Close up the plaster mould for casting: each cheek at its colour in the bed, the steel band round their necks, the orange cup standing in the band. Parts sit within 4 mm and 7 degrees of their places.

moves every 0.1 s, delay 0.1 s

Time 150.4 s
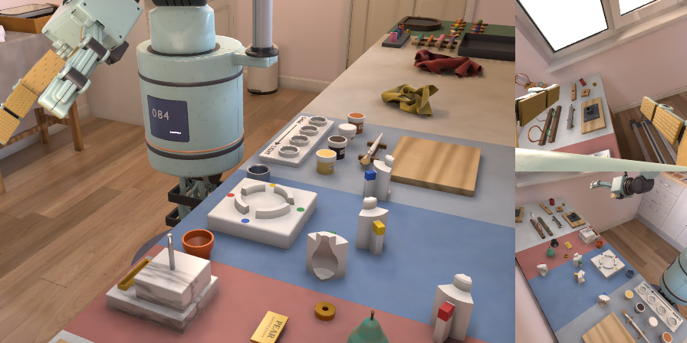C527 R425566405468551420429543556176e452409503

hold
B497500504
B489500515
B478500531
B467501546
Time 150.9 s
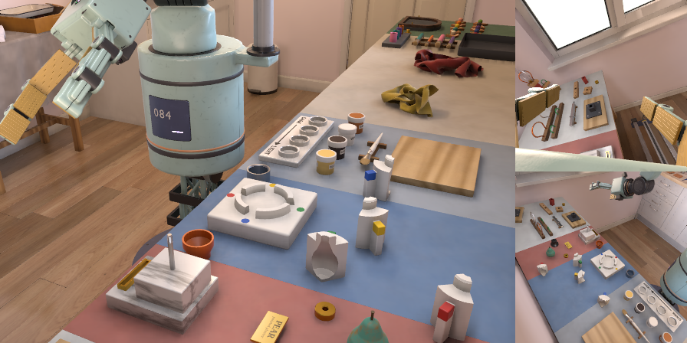C527 R432567406471551419428543554176e455409504

B459503558
B453504566
B449506572
B448510573
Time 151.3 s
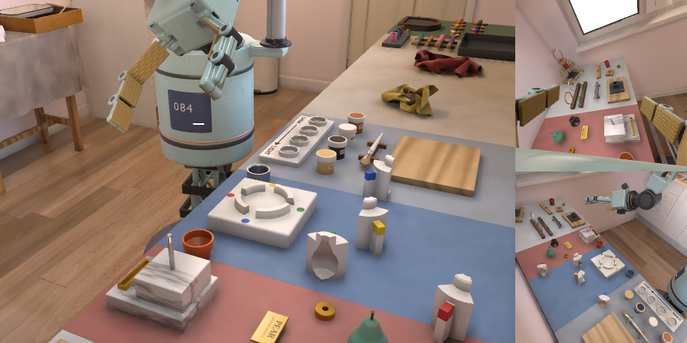C527 R481566424487551415418543539176e486409526

B450513571
B456514564
B463513555
B472511544
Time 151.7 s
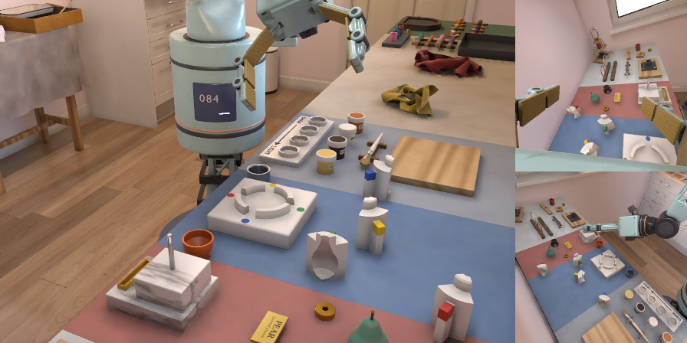C527 R529566449503551414412542522176e513409550

B482509529
B492505514
hold
hold
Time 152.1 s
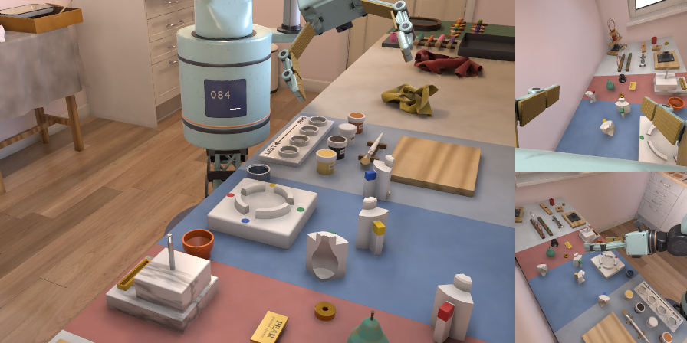C527 R541566457508551414411543517176e521409557

hold
hold
hold
R502506497502502496460
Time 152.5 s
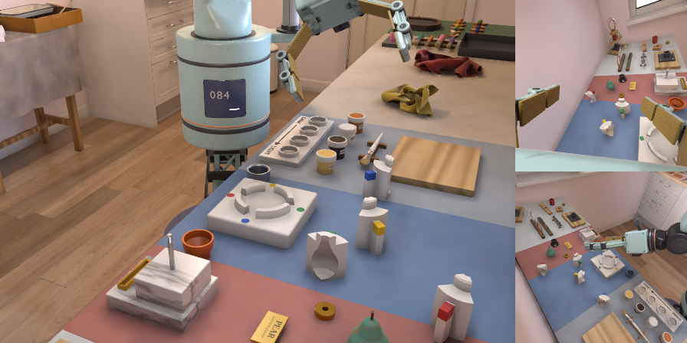C527 R541566457509551414411543517176e520409557

R505512494504505491460
R506516493507509483460
R506516494510513476460
R505515493512516472460
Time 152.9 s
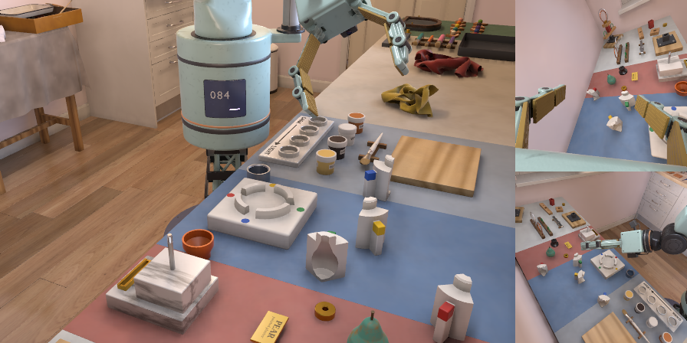C527 R543572454510557418427560533142e520411554

R506515493513517471460
R506515493514519471460
R506515494515520472460
R506515494515521473460
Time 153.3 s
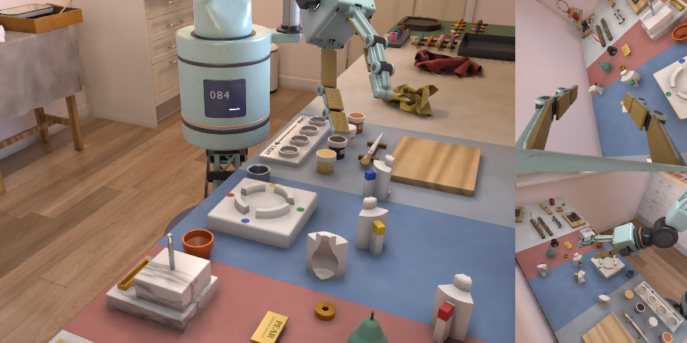C527 R546579451514567427470573561096e517412551

R505515494515521474460
R505515493515521476462
R506515493515522479500
R506515494517520483500
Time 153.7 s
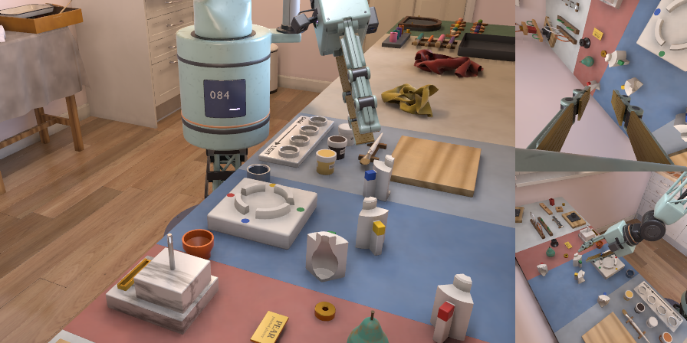C527 R548586449517576437518560578044e515414547

R506515494520513491500
R505514493523506497500
R506514494524503499500
R506514494524504500500
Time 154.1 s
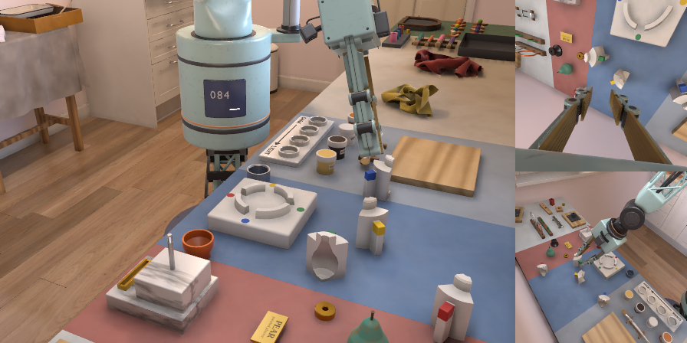C527 R550592446516591462535531589044e514418541

R508513494520511499500
R506514495516520498500
R505514495513526497500
R505515494511528498500
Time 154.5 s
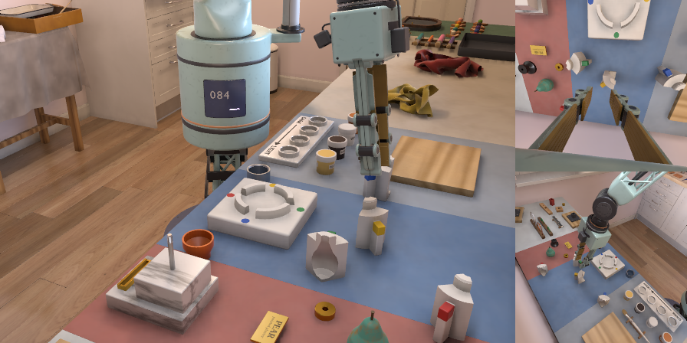C527 R553597444512598482553509584044e516425534

R505515494510529500500
R506515493509530501500
R506516493509531503500
R506517493508528504500
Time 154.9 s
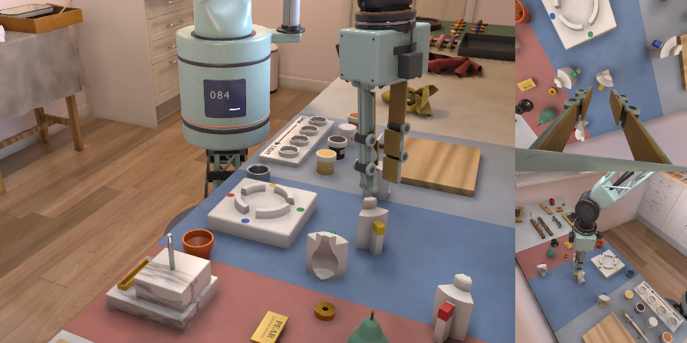C527 R555603441506600493584499554044e520434526

R507517493505520503500
R505514494502513502500
R503508496
hold
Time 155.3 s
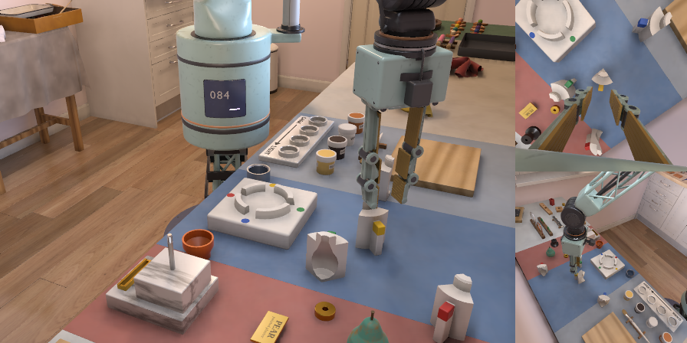C527 R557610438500600500596500528044e525445519

hold
R499500500500500500500
hold
R500500500
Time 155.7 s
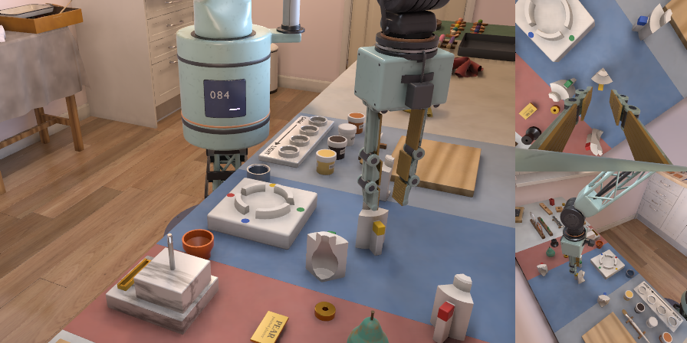C527 R557610438500600500596500528044e525445519

R500502500
R500508500
R499516500
R499524500
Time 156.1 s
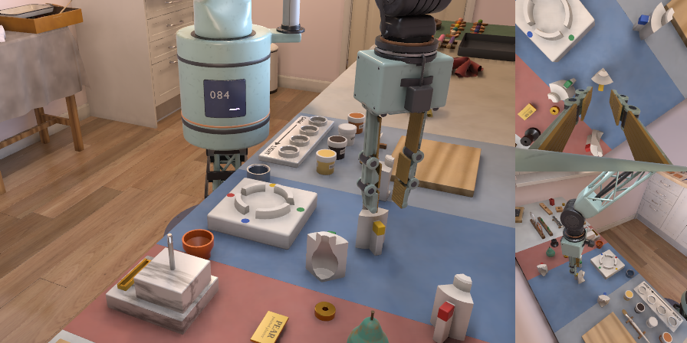C527 R557612438500600500596500528044e526446518

R499528499
R500527499
R500522500
R500514500
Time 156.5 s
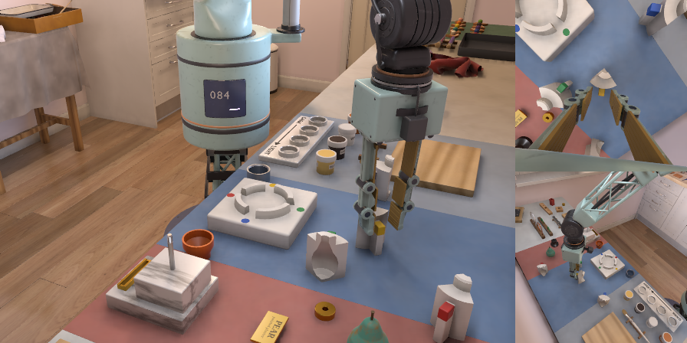C527 R557625438500600501596500528044e527454513

R500508500
hold
hold
hold
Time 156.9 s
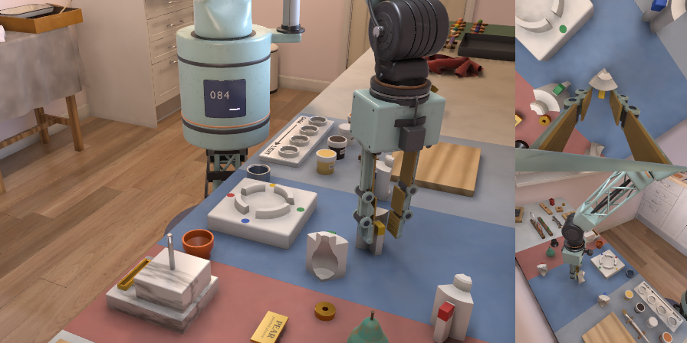C527 R557627438500600500596500528044e528455512

R500500500500500500460
R500500500500500500460
R500500500500500500460
hold
R500500500500500500468
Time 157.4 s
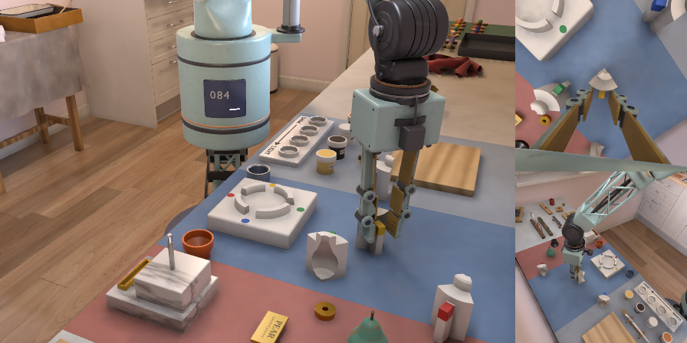C527 R557627438500600500596500528025e528455512

hold
hold
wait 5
R500500499
hold
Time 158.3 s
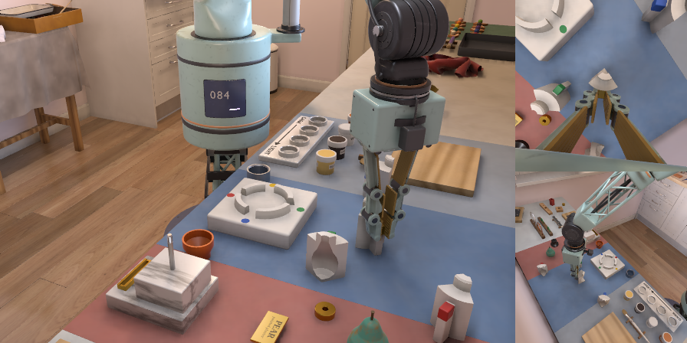C527 R557627438500600500596500528013e528455512

hold
R500495500
R499488501
R498479502500495500500
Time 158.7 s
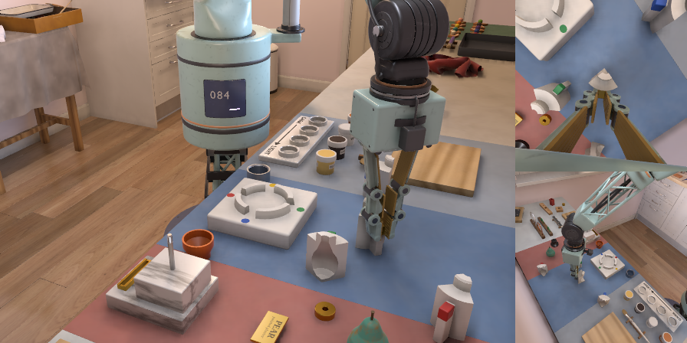C527 R557625438500600500596500528013e527453513

R495472505500488500500
R490471511501476500500
R484474516501466500500
R481481519501462501500
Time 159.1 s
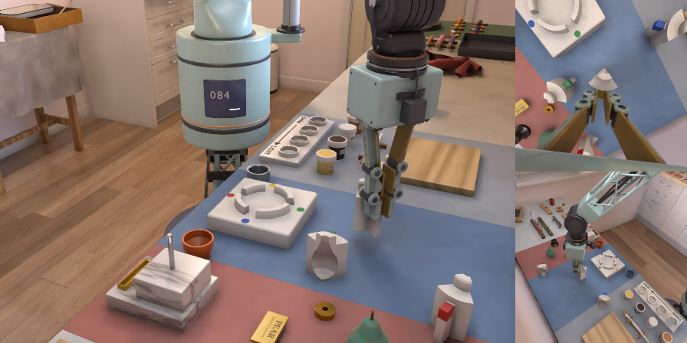C527 R554614441501600499585500552013e523443519

R478485523501461501500
R477491524501461501500
R476494524501461501500
R476497524501461501500
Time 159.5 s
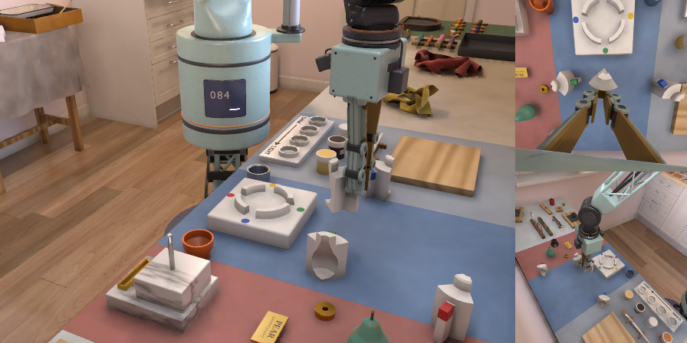C527 R544609450501600499543501590013e517434525

R476498525502461501500
R476499524501461501500
R475500525501460501500
R475499525501460501500
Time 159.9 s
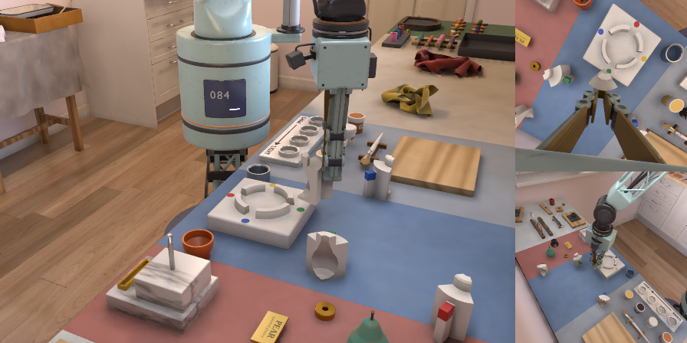C527 R534608461501600499485501599013e511428529

R476499525501461502500
R476499525501461502500
R476500524501462501500
R477499524501463501500
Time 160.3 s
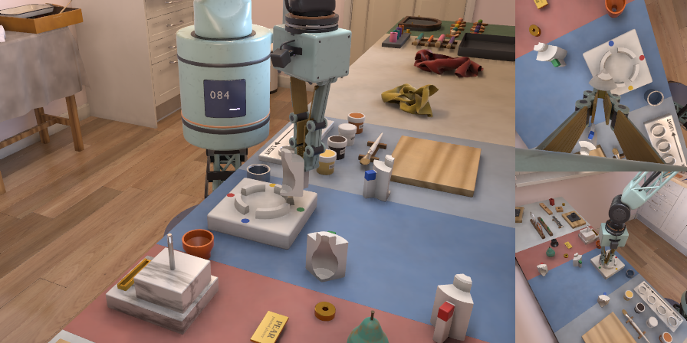C527 R523608471501600499433502574013e506423533

R476500525501463501500
R476499524501467502500
R479499521501478501500
R485500516501489501500
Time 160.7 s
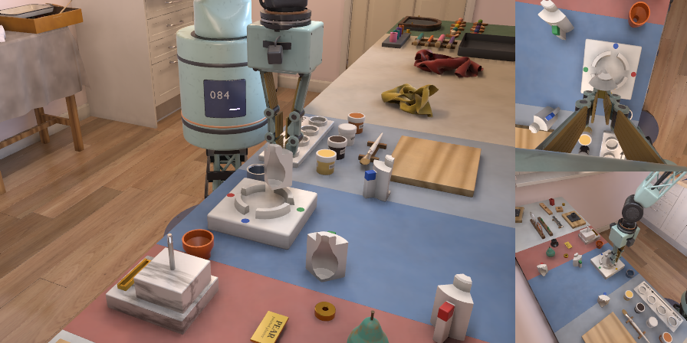C527 R513608482501600499405501532013e500419537

R492500508
R498499502501499501500
hold
hold
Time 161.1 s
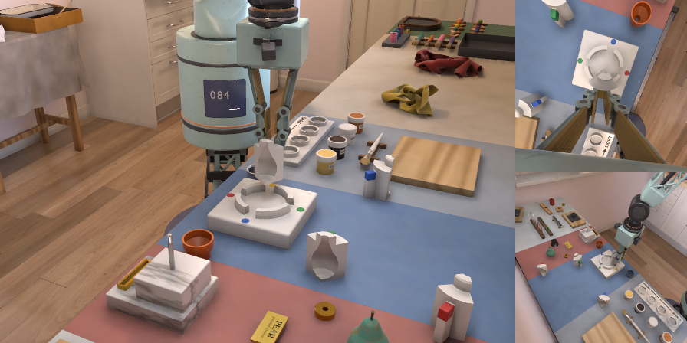C527 R510608485500600500404500527013e499418537

R500502500
R500504499
R500507498
R500509498
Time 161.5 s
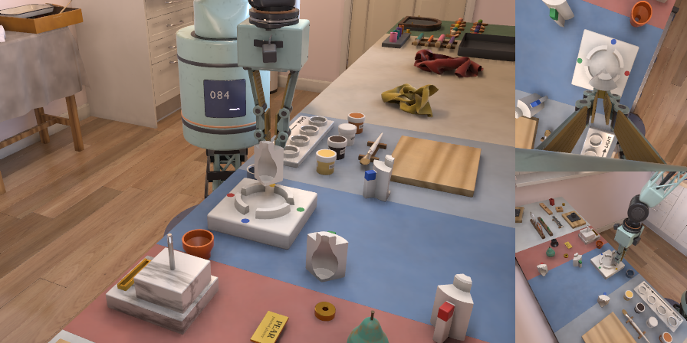C527 R510609485500600500404500527013e499419536

R500511498
R500511498
R500511499
R500510500
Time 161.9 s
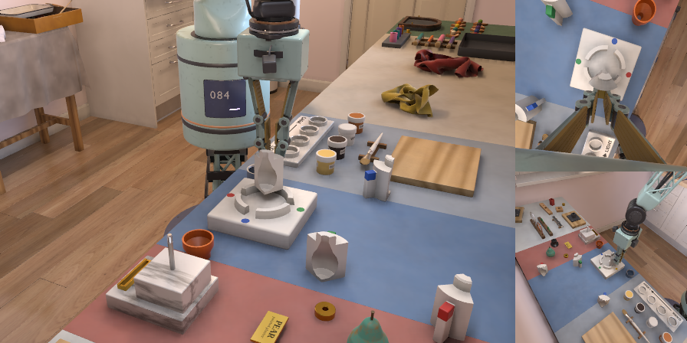C527 R510614484500600500404500527013e500422533

R500508500
R500506500
hold
R500502500
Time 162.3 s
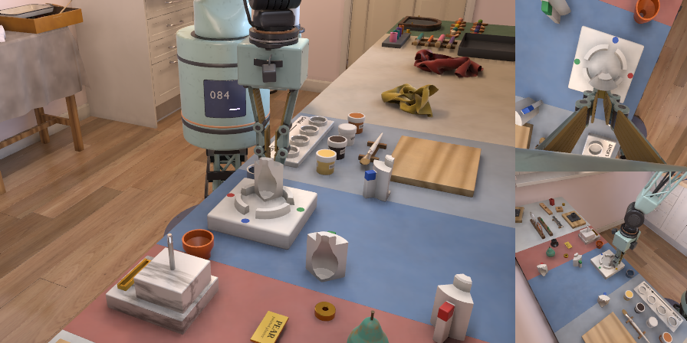C527 R510618484500600500404500527013e500425530

hold
hold
R500501500500499500531
hold
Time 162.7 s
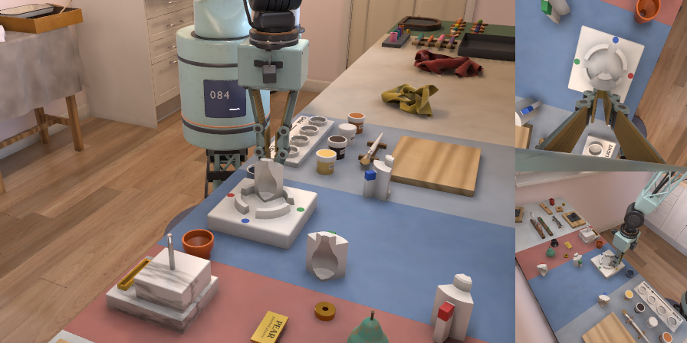C527 R510618484500600500404500527013e500425530

hold
hold
hold
hold
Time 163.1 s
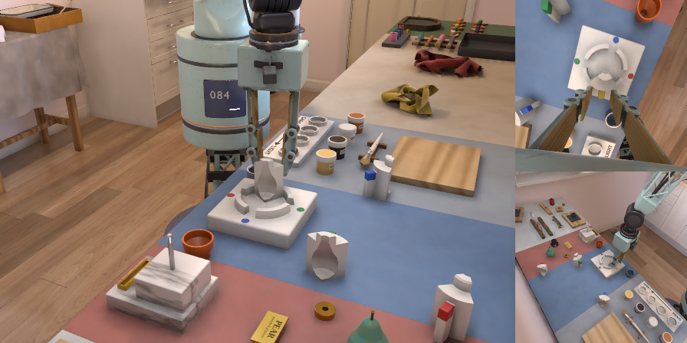C527 R510618484500600500403500526044e500425530

R500498500
R500493501
R500487501
R500480500
R500477499
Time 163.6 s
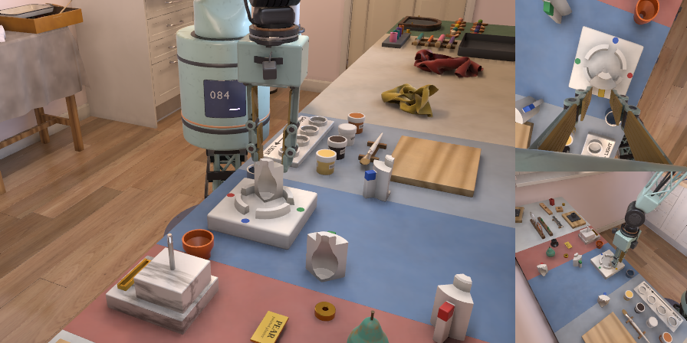C527 R510614484500600500403500526044e500421534

R500474500
R503474494499501500500
R508474483498501500500
R514481470498501500500
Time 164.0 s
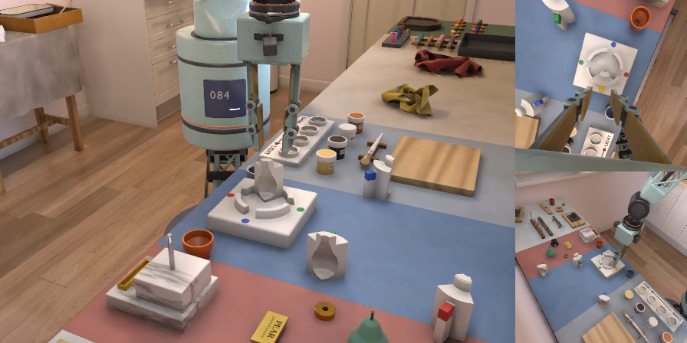C527 R511603482500600498404501527044e499415541

R520490458499501500500
R524499449500502500500
R526505447500502500500
R526509446500503499500
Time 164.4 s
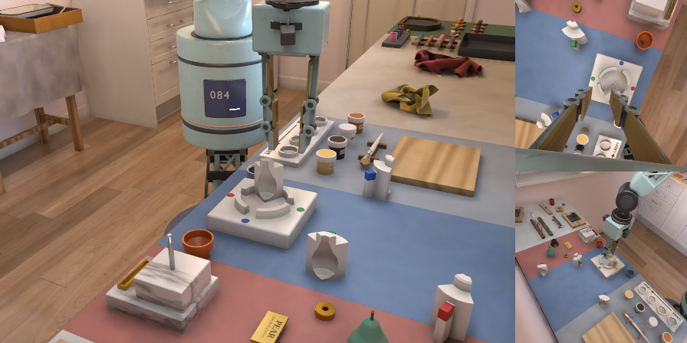C527 R520599464500600498404500529044e504422534

R526511447500503499500
R524513449499503499500
R522517454499502499500
R517518464
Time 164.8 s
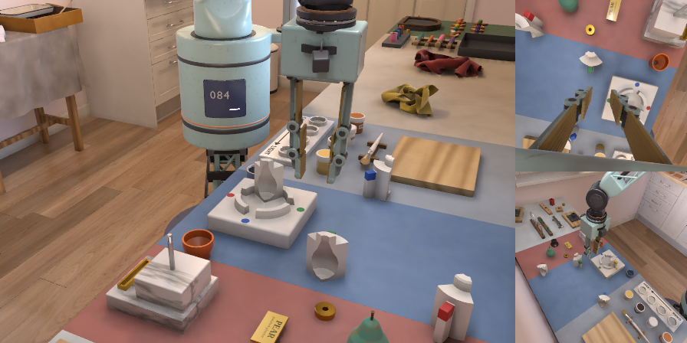C527 R531603442500600501406499533044e510437520

R511519477498501499500
R505514489
hold
R500502500
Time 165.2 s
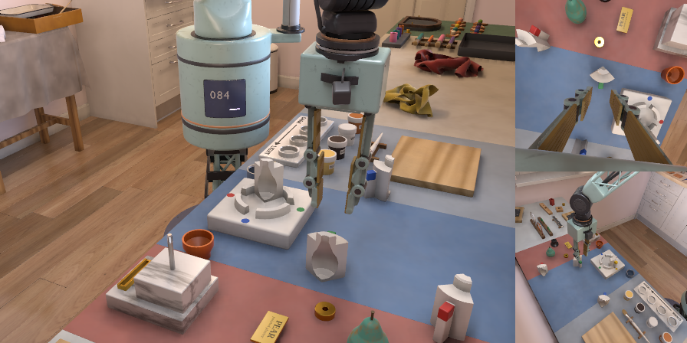C527 R535610433500600501406500534044e512444515

R500499501499500500500
hold
hold
R500507500
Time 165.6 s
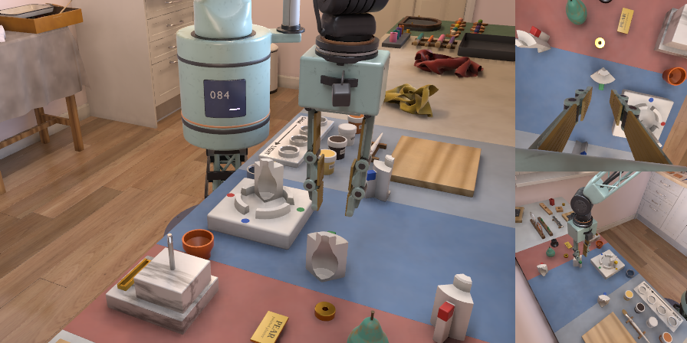C527 R535610434500600500406500534044e512443515

R500515499
R500525499
R500528499
R500528500
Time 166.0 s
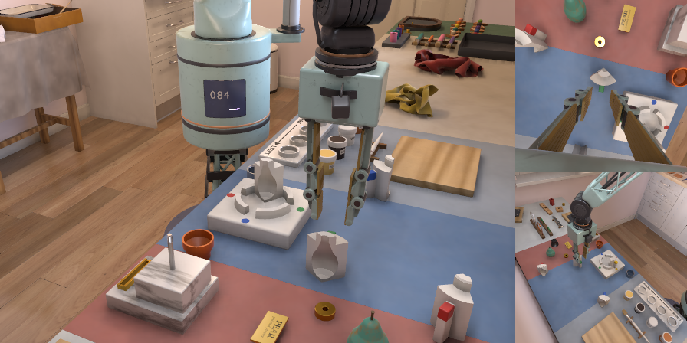C527 R534617433500600500406500534044e513449511

R500523500
R500516501
R501510500
R500504500
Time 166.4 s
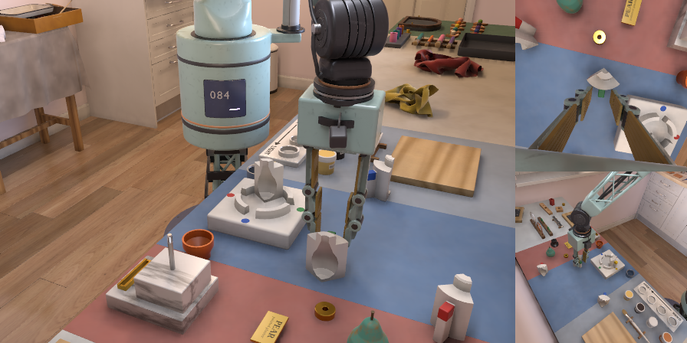C527 R535626433500600500406500534044e514454509

hold
hold
R500500500500500500460
R500500500500500500460
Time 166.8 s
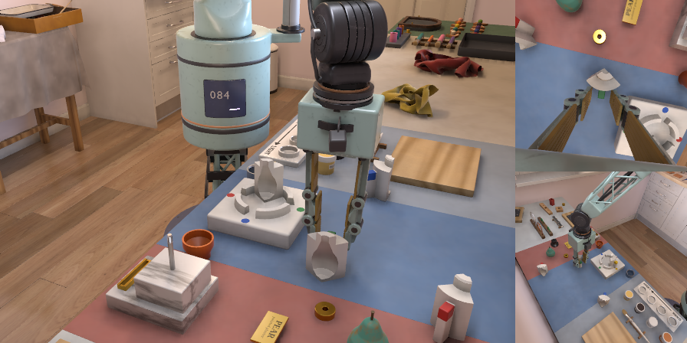C527 R535627433500600500406500534044e514454508

R500500500500500500460
R500500500500500500460
hold
hold
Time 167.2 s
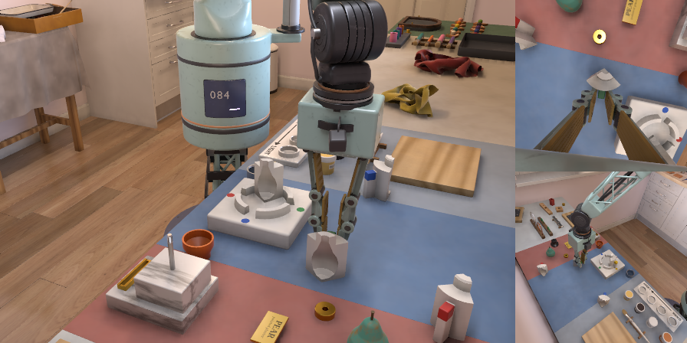C527 R535627433500600500406500534014e514454508

hold
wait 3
R500496500
R500491500500501500500
R500482501500506500500
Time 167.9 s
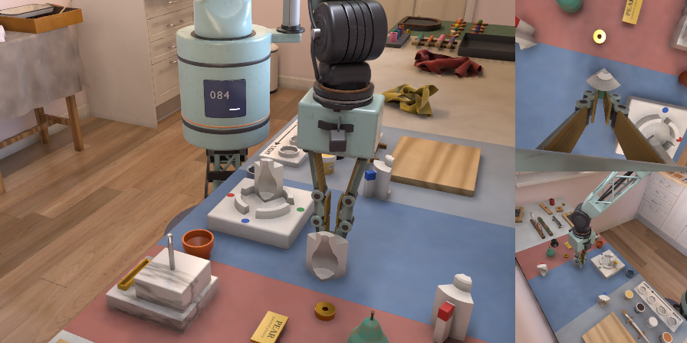C527 R535626433500600500406500534013e514453509

R499477503500514500500
R498474508500525500500
R497477513500533500500
R495480518500538500500
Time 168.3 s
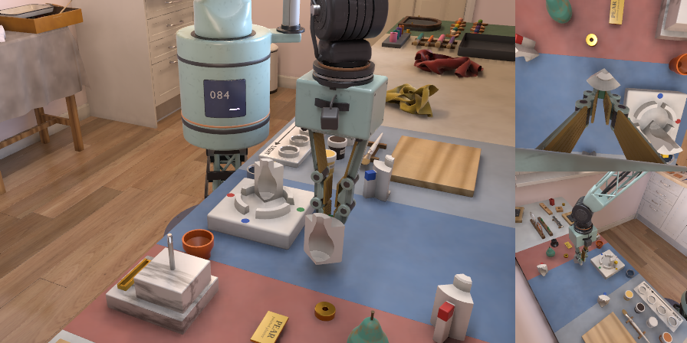C527 R534617436500600499419501559013e512444515

R494483520501538500500
R493488522501538500500
R493491525501538500500
R493494526501538500500
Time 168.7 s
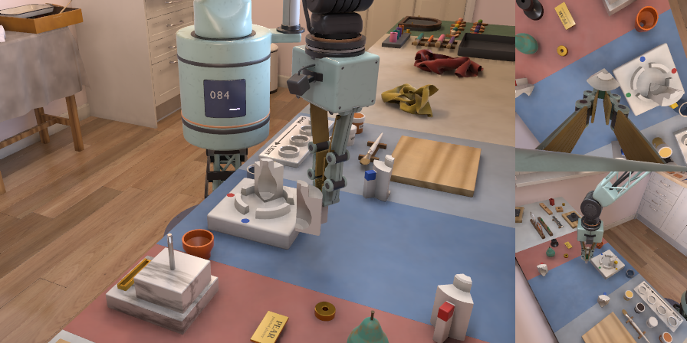C527 R531610445500600499464501593013e510436521

R493495526501538500500
R493497525502536500500
R493498523502532500500
R494498519502522500500
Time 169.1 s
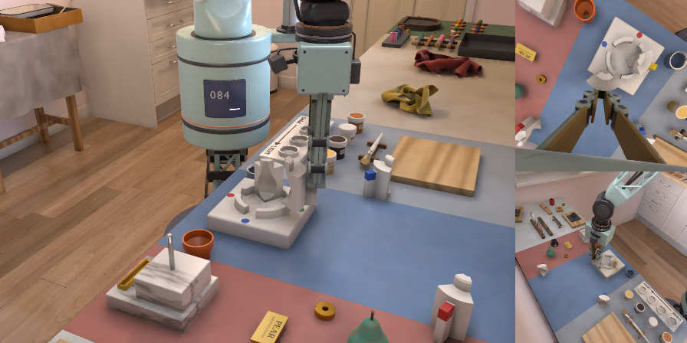C527 R528609456501600499517501598013e509430526

R496499516501513501500
R498500510501506501500
R499499503
hold
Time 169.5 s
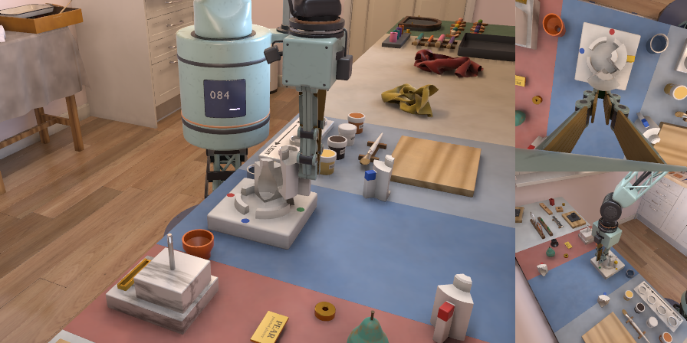C527 R527609461500600499535501594013e508428528

hold
R497501501
R494501503
R491503504
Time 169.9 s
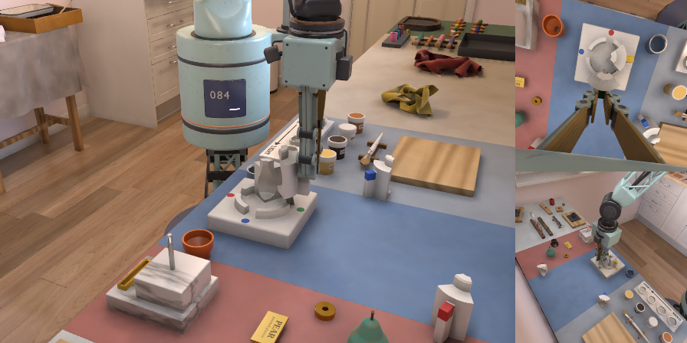C527 R526609461500600500534500594013e508428528

R490504504
R491506503
R492507503
R495509502
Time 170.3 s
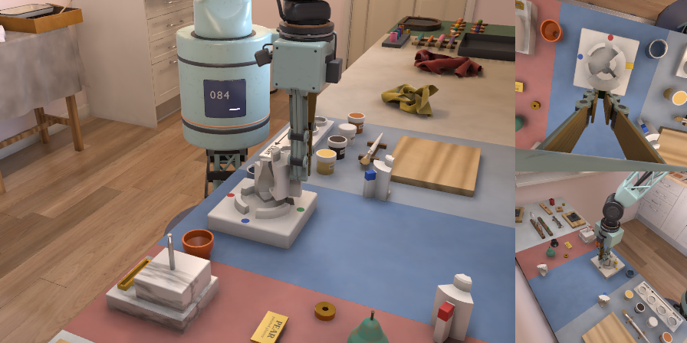C527 R522611463500600500534500594013e506429527

R497510501
R499510501
R499510501
R500508500
